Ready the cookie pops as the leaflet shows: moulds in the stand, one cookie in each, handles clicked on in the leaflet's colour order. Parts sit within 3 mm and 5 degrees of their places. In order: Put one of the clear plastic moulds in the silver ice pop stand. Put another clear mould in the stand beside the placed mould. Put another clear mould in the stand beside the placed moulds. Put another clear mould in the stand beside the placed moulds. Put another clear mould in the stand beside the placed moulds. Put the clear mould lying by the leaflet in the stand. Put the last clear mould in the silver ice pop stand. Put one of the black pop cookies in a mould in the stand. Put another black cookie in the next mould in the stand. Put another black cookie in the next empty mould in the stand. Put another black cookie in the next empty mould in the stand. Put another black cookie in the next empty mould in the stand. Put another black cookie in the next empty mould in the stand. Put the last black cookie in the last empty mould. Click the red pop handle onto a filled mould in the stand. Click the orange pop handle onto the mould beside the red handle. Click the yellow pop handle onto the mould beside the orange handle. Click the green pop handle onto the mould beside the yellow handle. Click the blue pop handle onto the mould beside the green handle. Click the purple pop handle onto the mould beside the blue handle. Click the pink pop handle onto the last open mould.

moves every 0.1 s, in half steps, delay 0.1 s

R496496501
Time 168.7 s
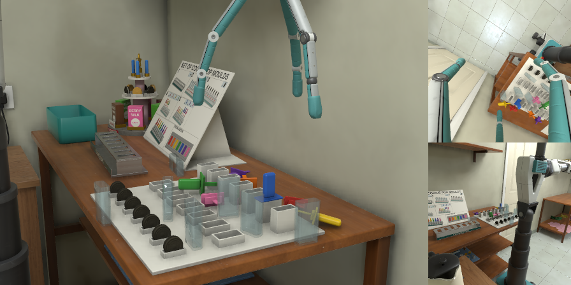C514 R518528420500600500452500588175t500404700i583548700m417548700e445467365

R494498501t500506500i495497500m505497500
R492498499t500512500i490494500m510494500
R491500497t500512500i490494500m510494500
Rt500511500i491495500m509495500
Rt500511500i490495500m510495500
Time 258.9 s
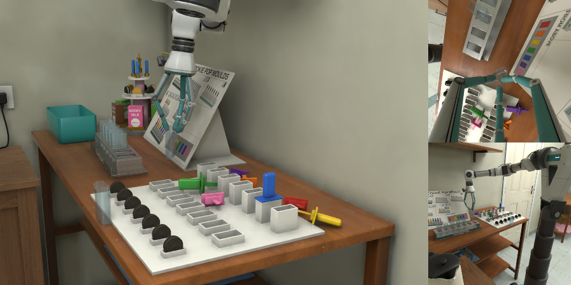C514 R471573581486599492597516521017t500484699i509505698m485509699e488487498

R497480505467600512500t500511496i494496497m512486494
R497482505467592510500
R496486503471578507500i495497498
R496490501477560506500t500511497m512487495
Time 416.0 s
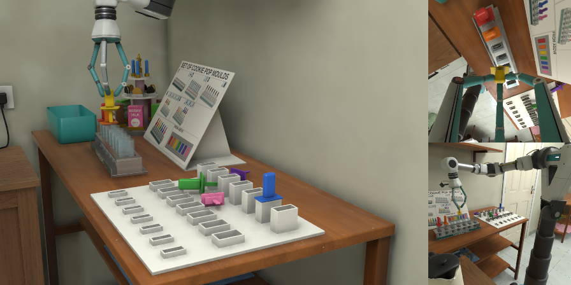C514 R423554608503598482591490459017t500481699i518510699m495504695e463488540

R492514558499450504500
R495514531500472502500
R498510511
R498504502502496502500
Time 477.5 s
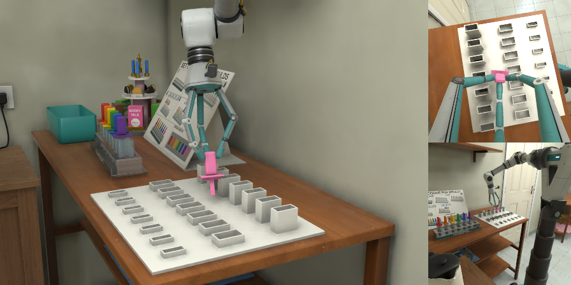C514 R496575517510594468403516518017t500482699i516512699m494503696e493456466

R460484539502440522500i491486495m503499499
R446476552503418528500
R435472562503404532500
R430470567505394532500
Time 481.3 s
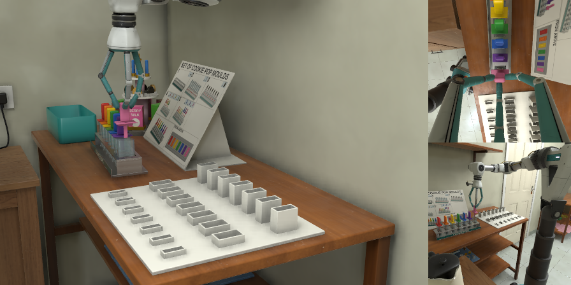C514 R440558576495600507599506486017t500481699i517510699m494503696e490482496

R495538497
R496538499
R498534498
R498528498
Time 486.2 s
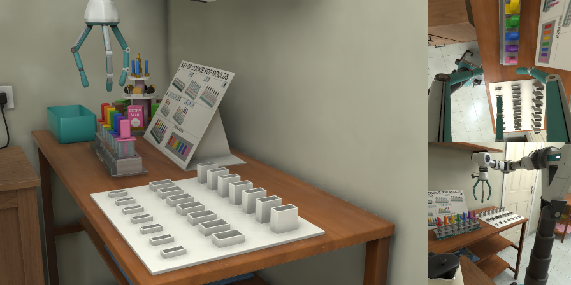C514 R430541565500600501599500485089t500449699i544525699m456525700e489480499

hold
hold
hold
hold
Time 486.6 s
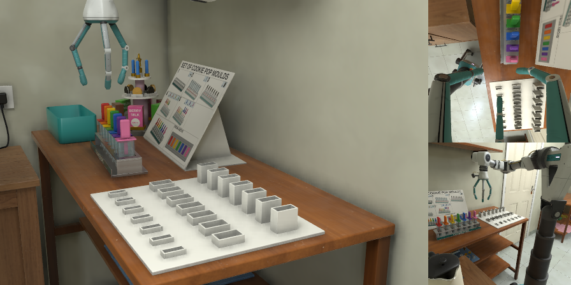C514 R429541564500600500599500485089t500449699i544526699m456525700e489480500

hold
hold
hold
hold
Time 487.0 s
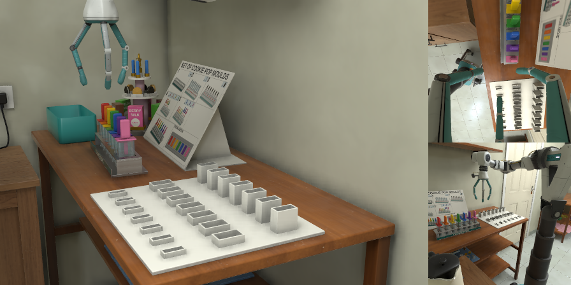C514 R429541564500600500599500485089t500449699i544526699m456525700e489480500

done
